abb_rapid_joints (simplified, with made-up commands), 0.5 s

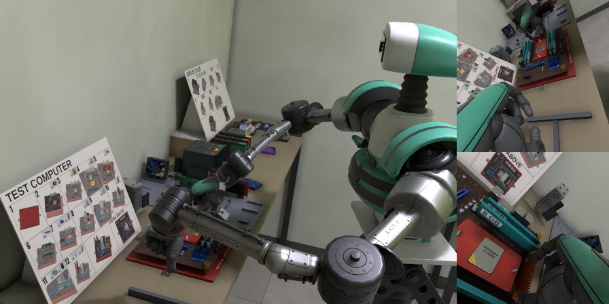R joints 66 52 -88 111 28 -80 84, 484 -216 877, -3 -14 -99, 95 -31 1, 29, tips 14 17 124, 16 77 126, 6 44 63, -10 41 58, -20 38 54. L joints 60 47 -54 81 98 -74 -56, 526 194 967, 0 0 -100, -18 98 0, 8, tips 18 -30 107, 18 -64 108, 7 -44 74, -10 -41 66, -22 -39 60. Torso joints 320. Base. Camera 434 1057 1565, -1 -94 -35, -99 -3 10
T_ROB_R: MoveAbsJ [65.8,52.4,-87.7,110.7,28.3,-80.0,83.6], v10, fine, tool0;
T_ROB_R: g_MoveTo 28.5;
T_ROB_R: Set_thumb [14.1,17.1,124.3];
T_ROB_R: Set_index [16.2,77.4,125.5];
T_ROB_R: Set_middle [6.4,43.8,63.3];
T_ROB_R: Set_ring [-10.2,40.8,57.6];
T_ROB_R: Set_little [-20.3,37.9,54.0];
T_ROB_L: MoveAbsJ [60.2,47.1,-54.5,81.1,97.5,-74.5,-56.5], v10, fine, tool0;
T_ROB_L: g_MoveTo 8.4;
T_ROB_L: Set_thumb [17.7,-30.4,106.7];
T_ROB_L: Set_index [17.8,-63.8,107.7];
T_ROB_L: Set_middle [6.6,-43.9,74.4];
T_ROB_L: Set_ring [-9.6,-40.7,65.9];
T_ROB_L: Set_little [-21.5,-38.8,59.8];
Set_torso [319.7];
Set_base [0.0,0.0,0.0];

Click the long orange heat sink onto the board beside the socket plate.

T_ROB_R: MoveAbsJ [65.0,52.0,-88.0,109.8,27.6,-79.6,84.3], v10, fine, tool0;
T_ROB_R: g_MoveTo 13.7;
T_ROB_R: Set_thumb [17.5,49.5,115.3];
T_ROB_R: Set_index [18.7,45.5,116.4];
T_ROB_R: Set_middle [6.4,43.8,64.0];
T_ROB_R: Set_ring [-10.4,41.0,57.0];
T_ROB_R: Set_little [-19.4,38.4,54.2];
T_ROB_L: MoveAbsJ [60.3,46.9,-54.5,80.7,97.5,-74.6,-56.5], v10, fine, tool0;
T_ROB_L: g_MoveTo 7.8;
T_ROB_L: Set_thumb [18.4,-30.4,106.0];
T_ROB_L: Set_index [17.8,-63.6,107.6];
T_ROB_L: Set_middle [6.6,-44.0,74.5];
T_ROB_L: Set_little [-21.3,-39.5,59.4];
Set_base [0.1,0.0,0.0];
